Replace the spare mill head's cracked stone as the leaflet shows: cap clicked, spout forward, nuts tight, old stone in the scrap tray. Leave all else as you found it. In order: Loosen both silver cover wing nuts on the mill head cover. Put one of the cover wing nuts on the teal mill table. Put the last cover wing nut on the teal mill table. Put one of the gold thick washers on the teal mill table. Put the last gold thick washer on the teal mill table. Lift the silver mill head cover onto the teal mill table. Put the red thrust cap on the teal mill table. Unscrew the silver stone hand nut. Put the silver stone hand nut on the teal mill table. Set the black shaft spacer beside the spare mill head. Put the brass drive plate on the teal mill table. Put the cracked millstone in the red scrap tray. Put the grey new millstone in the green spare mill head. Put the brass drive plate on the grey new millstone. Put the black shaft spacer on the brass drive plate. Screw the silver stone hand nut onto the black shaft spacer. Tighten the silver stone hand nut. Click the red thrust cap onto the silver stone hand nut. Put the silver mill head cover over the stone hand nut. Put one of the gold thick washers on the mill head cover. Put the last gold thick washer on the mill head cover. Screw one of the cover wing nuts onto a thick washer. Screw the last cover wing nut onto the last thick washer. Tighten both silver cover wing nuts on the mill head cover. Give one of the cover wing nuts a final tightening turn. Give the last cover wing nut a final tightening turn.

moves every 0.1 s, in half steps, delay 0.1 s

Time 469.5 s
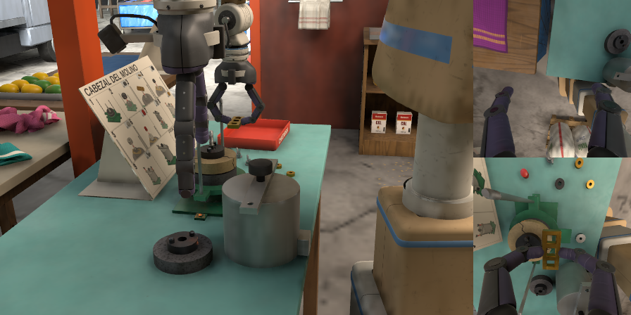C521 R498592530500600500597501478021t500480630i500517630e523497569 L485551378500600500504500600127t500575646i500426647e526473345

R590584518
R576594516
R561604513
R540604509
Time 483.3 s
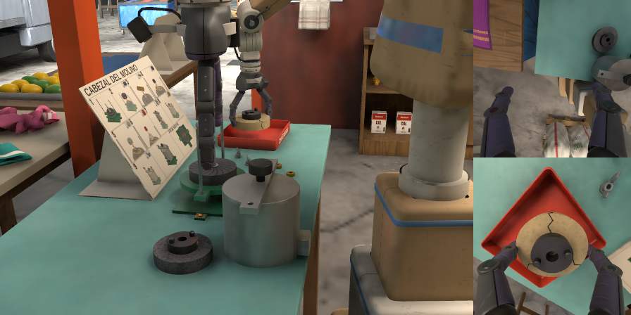C521 R506616624500600500411500454102t500440647i500559647e546511606 L489551394500600500503500600127t500575646i500426647e530473361

hold
hold
R503490498
R504490499
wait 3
R506508498t500543495i500436485
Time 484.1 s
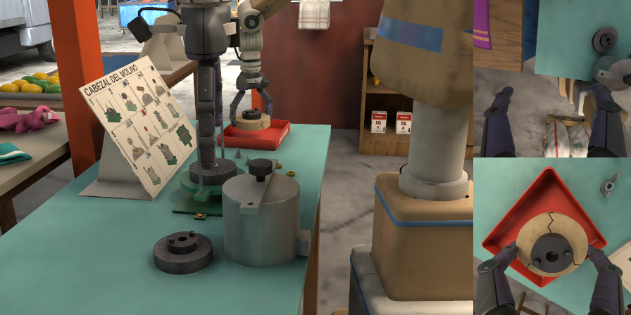C521 R506616624500600500411500454102t500440647i500559647e546511606 L489551394500600500503500600127t500575646i500426647e530473361

R509526498
R509536498
R505536496
R503530498
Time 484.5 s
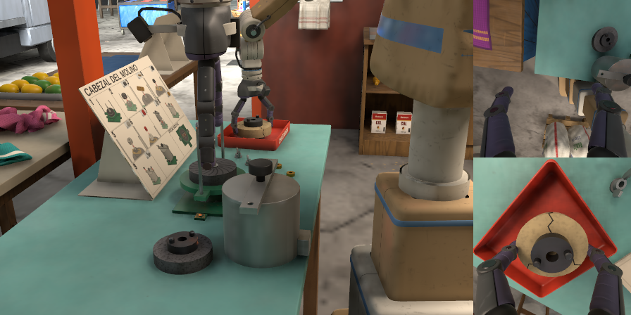C521 R507624625500600500411500454102t500440646i500559647e545517603 L489551394500600500503500600127t500575646i500426647e530473361

R502518496
R503504498
hold
R503494498
